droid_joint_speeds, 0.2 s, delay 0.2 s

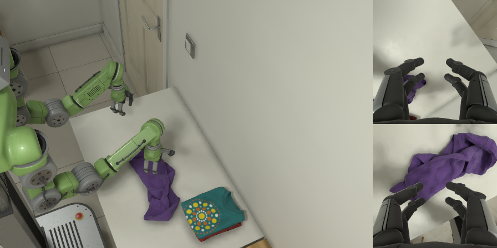R joints -11 -5 61 56 122 146 -100, 514 -112 143, 0 0 -100, -61 -79 0, 44, tips 18 -30 146, 18 30 146, -18 30 146, -18 -30 146. L joints 5 -10 55 74 117 152 -28, 502 231 158, 9 0 -100, 76 64 7, 44, tips 18 30 146, 18 -30 147, -18 -30 147, -18 30 147. Torso joints 743. Base. Camera 181 -985 1658, 29 53 -79, 90 -43 5

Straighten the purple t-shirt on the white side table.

[-0.19, 0.33, -0.34, -0.09, 0.23, -0.29, 0.09, 0.65, 0.000, 0.000, 0.000, 0.000, 0.000, 0.000, 0.000, 0.000, 0.000, 0.000, 0.000, 0.000, -0.05, 0.16, 0.10, -0.42, 0.07, -0.09, 0.72, 0.65, 0.000, 0.000, 0.000, 0.000, 0.000, 0.000, 0.000, 0.000, 0.000, 0.000, 0.000, 0.000, -0.007, 0.000, 0.000, 0.00]
